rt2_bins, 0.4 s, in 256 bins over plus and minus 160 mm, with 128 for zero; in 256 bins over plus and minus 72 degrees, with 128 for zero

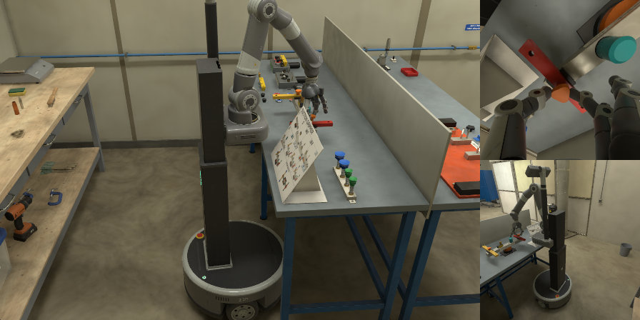R 424 116 173, 5 -6 -100, 74 67 0, 28, tips 0 -27 175, 30 98 175, 0 25 178, -30 94 176. Base. Camera -217 -1758 1078, 12 85 -51, 99 -15 -1

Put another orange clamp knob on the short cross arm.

0 128 128 120 128 128 128 233 128 128 128 128 128 128 128 128 128 128 128 128 128 128 128
